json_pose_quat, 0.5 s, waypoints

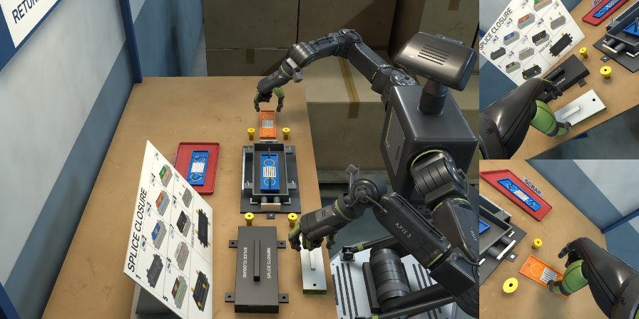R 461 -269 87, 1 0 -100, 100 0 1, 36, tips 15 12 125, 15 82 125, 7 43 74, -10 40 66, -21 39 60. L 357 341 82, 0 0 -100, -100 0 0, 61, tips 15 -9 125, 24 -85 126, 7 -85 125, -10 -40 66, -21 -39 60. Base. Camera 491 1135 996, 4 -78 -63, -100 -3 -2
{"right": {"position": [0.461, -0.269, 0.087], "rotation": [0.004, 0.708, 0.706, 0.005], "gripper": 0.036, "thumb": [0.015, 0.012, 0.125], "index": [0.015, 0.082, 0.125], "middle": [0.007, 0.043, 0.074], "ring": [-0.010, 0.040, 0.066], "little": [-0.021, 0.039, 0.060]}, "left": {"position": [0.357, 0.341, 0.082], "rotation": [0.001, -0.707, 0.707, 0.000], "gripper": 0.061, "thumb": [0.015, -0.009, 0.125], "index": [0.024, -0.085, 0.126], "middle": [0.007, -0.085, 0.125], "ring": [-0.010, -0.040, 0.066], "little": [-0.021, -0.039, 0.060]}, "base": [0.000, 0.000, 0.000]}

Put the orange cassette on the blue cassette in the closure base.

{"right": {"position": [0.460, -0.293, 0.047], "rotation": [0.004, 0.707, 0.707, 0.007]}, "left": {"rotation": [0.004, -0.708, 0.706, 0.003], "gripper": 0.060, "index": [0.024, -0.084, 0.126]}}
